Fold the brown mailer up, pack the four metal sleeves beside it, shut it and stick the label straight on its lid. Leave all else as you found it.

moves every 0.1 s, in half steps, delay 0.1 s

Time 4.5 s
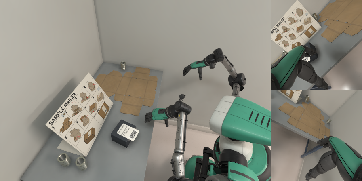C544 R605669464500600500409500542096t515488623i521606624m504606625r487607622l472604602e690676466 L535684379500600501590501457096t515512623i521394624m504394625r487393622l472396602e547667288

hold
R501496498 L501496498
R503490499e505488498 L503488499e499500504
R503480499e510478495 L503480499e498496506
R505472498501500503500e513466494 L504472499e502486505
R505468498e515458493 L503468499501500503500e506478502
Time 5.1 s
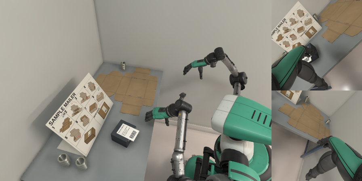C544 R605666464500600500409500542096t515488623i521606624m504606625r487607622l472604602e691674465 L536681379500600501590501457096t515512623i521394624m504394625r487393622l472396602e547666289

R503460499e518446491 L503460499e510468501
R502456501e518438489 L503456499e512464502
R502450501e520430486 L503450499e514458503
R501446498e518426483 L503446499e513460505
R501450498e517434487 L500450500e511462504
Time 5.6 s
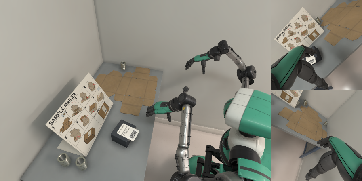C544 R606654464499600501409499542096t515488623i521606624m504606625r487607622l472604602e696658462 L537668378499600502590502457096t515512623i521394624m504394625r487393622l472396602e549657289

R500454500e517438489 L500456500e512460502
R499458502e517440489 L500458500e513460498
R500458500e515442488 L500458500e513460500
R501464498e513450492 L500464500e511464499
R500464500e513448492 L500464500e511466499
